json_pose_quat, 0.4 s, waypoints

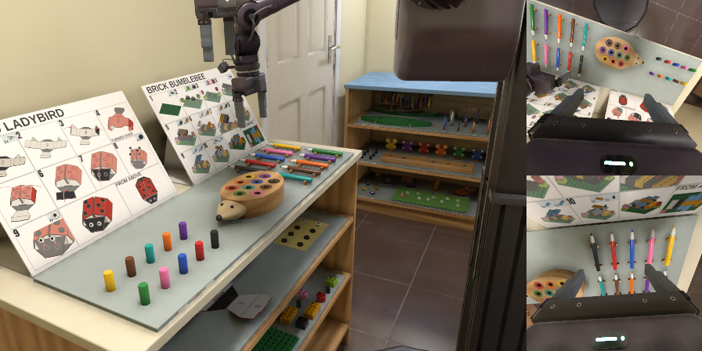R 527 -258 156, -7 1 -100, -20 -98 0, 110. L 512 -19 364, 0 0 -100, 0 100 0, 110. Base. Camera 108 920 468, 29 -88 -36, -95 -30 -3
{"right": {"position": [0.527, -0.258, 0.156], "rotation": [0.004, -0.994, 0.102, 0.035], "gripper": 0.110}, "left": {"position": [0.512, -0.019, 0.364], "rotation": [0.001, 0.000, -1.000, -0.001], "gripper": 0.110}, "base": [0.000, 0.000, 0.000]}

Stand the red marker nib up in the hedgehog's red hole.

{"right": {"position": [0.534, -0.258, 0.100], "gripper": 0.070}}
